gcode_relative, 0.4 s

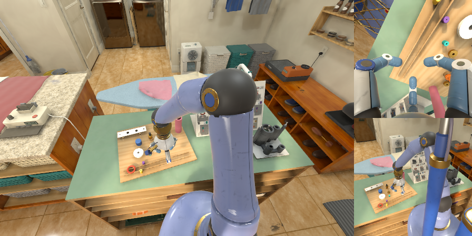R 419 142 92, 0 -1 -100, 99 16 -1, 49, tips 0 -33 133, 28 16 133, -28 16 133. Base. Camera 20 140 750, 69 -9 -72, -13 -99 0

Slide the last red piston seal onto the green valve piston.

G91 G1 X-11.1 Y107.2 Z-22.1 A0.0 B0.2 C2.1 S49.5
